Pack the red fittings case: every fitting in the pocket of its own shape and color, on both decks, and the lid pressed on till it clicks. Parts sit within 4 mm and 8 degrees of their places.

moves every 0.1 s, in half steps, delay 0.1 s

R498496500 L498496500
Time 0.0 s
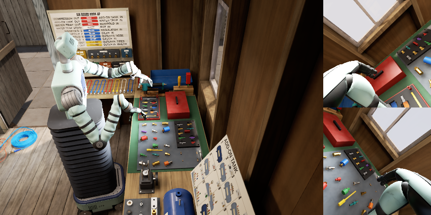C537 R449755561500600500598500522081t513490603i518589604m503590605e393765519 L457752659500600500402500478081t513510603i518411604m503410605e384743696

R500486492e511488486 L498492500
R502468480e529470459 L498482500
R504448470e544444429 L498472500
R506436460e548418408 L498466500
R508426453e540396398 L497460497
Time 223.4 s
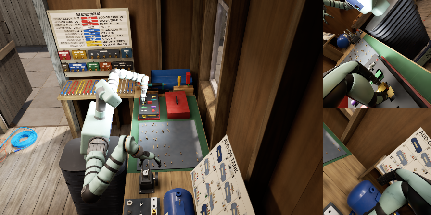C537 R473746457500600500600500505081t513490603i518589604m503590605e406749419 L448815694500600500498500600007t513475604i513449605m506462553e396738684

L497498501501498498500
L496500502500494493500
L497504501500494493500
L498508499
L498508499
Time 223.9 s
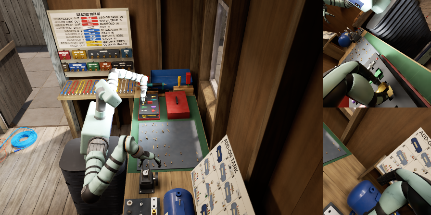C537 R473746457500600500600500505081t513490603i518589604m503590605e406749419 L448816694503600500494500600007t513475604i513449605m506462554e395737684

L498506499
L498502499
L498500499
Lm500500501
Lt500492498i501508498
Lt501490498i502509498m499500500
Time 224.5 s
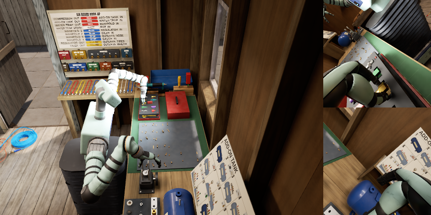C537 R473746457500600500600500505081t513490603i518589604m503590605e406749419 L448818694503600500494500600007t513475604i513450605m506462554e395738685

Lt501495499i501504499m500500499
L498500499503500499500t501500500i500499500
Lt500501500
L498500499503500499500t500501500i499498500
Lt500502500i500497500
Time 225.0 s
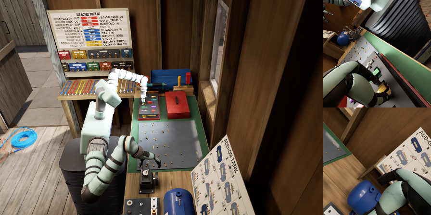C537 R473746457500600500600500505081t513490603i518589604m503590605e406749419 L448818694504600501494499600009t513477605i513450605m506462553e395737684

L500496500t500502500i500495500
L500486500t500503499i500494500
L497474501497500501500i499495500m500500501
L496462500496500500500t499500500i499496500m500501504
L497456501t500499500m500501506
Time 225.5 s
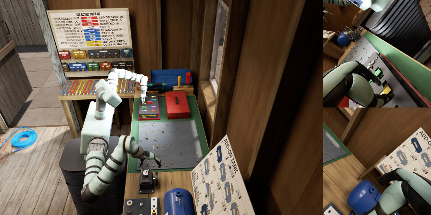C537 R474746457500600500600500505081t513490603i518589604m503590605e406749419 L448814694504600500494500600015t513480604i513444605m506463554e393736684

L498460499i500499500m500501506
L498472499t500499500
L500482500m500499503
L500492500m500500502
hold
